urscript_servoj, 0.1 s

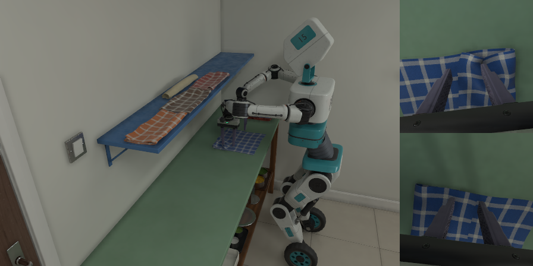R joints 99 22 -110 88 99 -73 -32, 488 -89 36, 0 0 -100, -100 -10 0, 45. L joints 100 31 -112 94 97 -73 -25, 486 149 37, 0 0 -100, 100 9 0, 57. Torso joints 296. Base. Camera -185 1813 999, 41 -79 -44, -89 -45 -4
servoj([1.7223, 0.3794, -1.9282, 1.5413, 1.7232, -1.2785, -0.5542]) # right
rq_move(165) # right
servoj([1.7408, 0.5468, -1.9479, 1.6328, 1.7005, -1.2764, -0.4420]) # left
rq_move(142) # left
set_torso([0.296])
set_base([0.000, 0.000, 0.0000])

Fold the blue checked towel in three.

servoj([1.7563, 0.3982, -1.9410, 1.6094, 1.7338, -1.2722, -0.5131]) # right
rq_move(139) # right
servoj([1.7623, 0.5738, -1.9462, 1.7109, 1.6936, -1.2834, -0.3910]) # left
set_base([0.000, 0.000, 0.0001])
